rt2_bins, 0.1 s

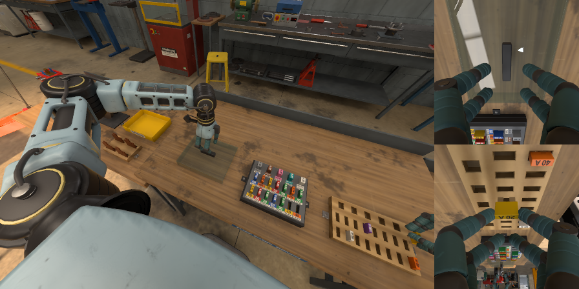R 424 -436 110, -3 45 -89, -100 -6 0, 25, tips 18 -20 130, 19 21 130, -19 11 128, -19 -11 128. L 424 240 113, 0 0 -100, 100 6 0, 38, tips 19 27 131, 19 -27 131, -19 -27 131, -19 27 131. Base. Camera 119 34 587, 54 29 -79, 47 -88 0

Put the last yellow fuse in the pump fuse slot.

0 125 147 128 128 128 128 231 128 128 128 128 128 128 128 128 128 128 128 128 128 128 128 128 128 128 169 128 128 128 128 128 128 128 128 128 128 128 128 128 128 128
